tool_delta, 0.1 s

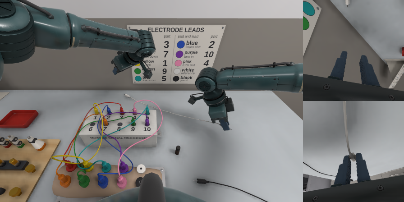R 279 410 319, 51 84 -18, 34 0 94, 13. L -139 291 520, -56 68 47, -66 -2 -75, 28. Base. Head 0 42. Camera 483, 0 67 74, 100 0 0

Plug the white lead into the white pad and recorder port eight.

R493467505507505509487 L500500500
